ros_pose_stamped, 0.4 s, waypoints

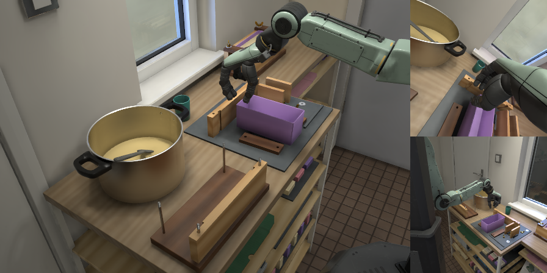R 468 -380 156, 1 1 -100, 65 -76 0, 28, tips 20 33 149, 31 79 150, 9 80 150, -13 49 80. Base. Camera 757 498 703, -17 -78 -60, -97 24 -4
pose: {position: {x: 0.4685, y: -0.3797, z: 0.1561}, orientation: {x: -0.938, y: -0.347, z: -0.004, w: 0.003}}
gripper: {position: 0.0279}
thumb: {thumb_x: 0.0197, thumb_y: 0.0327, thumb_z: 0.1486}
index: {index_x: 0.0309, index_y: 0.0793, index_z: 0.1501}
middle: {middle_x: 0.0086, middle_y: 0.0799, middle_z: 0.1501}
ring: {ring_x: -0.0131, ring_y: 0.0485, ring_z: 0.0799}
base: {forward: 0.0000, left: 0.0000, turn_left: 0.000}

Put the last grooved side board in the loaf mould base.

pose: {position: {x: 0.4156, y: -0.5208, z: 0.1211}, orientation: {x: -0.938, y: -0.347, z: 0.000, w: 0.000}}
gripper: {position: 0.0277}
thumb: {thumb_x: 0.0198, thumb_y: 0.0325, thumb_z: 0.1487}
index: {index_x: 0.0309, index_y: 0.0799, index_z: 0.1501}
middle: {middle_x: 0.0086, middle_y: 0.0796, middle_z: 0.1501}
ring: {ring_x: -0.0131, ring_y: 0.0483, ring_z: 0.0793}
